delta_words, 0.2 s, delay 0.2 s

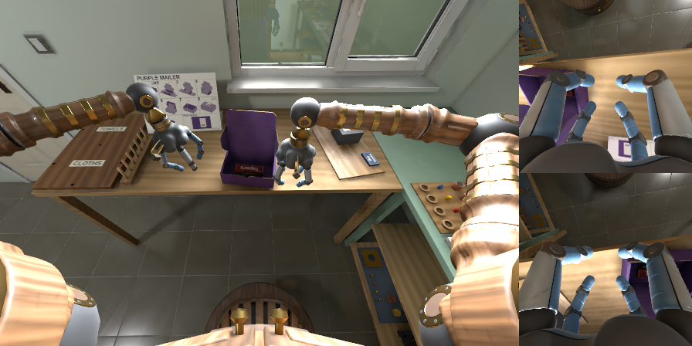R 123 595 450, -1 100 1, -60 -1 80, 71, tips 0 -45 179, 45 0 179, 0 45 178, -45 0 179. L -283 585 512, 21 98 -2, -77 15 -62, 62, tips 0 41 179, 41 0 179, 0 -41 179, -41 0 179. Base. Head 0 52. Camera 1561, 0 79 61, 100 0 0

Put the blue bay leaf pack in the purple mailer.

R right 115 down 4 away 37 tipnear 1 cw 15 tipright 1 open 1t500499500i501500500m500500500r500500500 L right 0t500500500i500500500m500500500r500500500 B500500500 E500500
